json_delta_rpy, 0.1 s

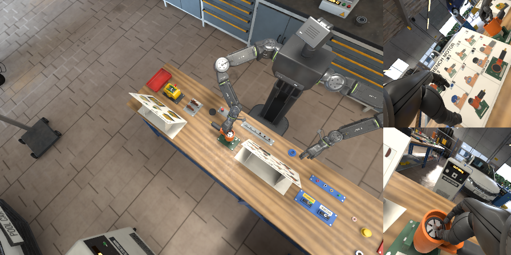R 561 -132 161, 6 18 -98, 99 -16 3, 7, tips 12 25 104, 13 53 105, 6 36 61, -8 35 54, -18 34 48. L 413 346 218, 34 0 -94, -87 37 -31, 58, tips 12 -4 105, 20 -74 106, 5 -75 106, -8 -34 56, -18 -33 50. Base. Camera 996 97 1548, -20 -31 -93, -64 76 -12

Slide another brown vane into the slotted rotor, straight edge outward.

{"right": {"position": {"x": -3.9, "y": 5.3, "z": 7.9}, "rotation": {"roll": 0.1, "pitch": 0.6, "yaw": 0.5}, "grip": 0.09}}
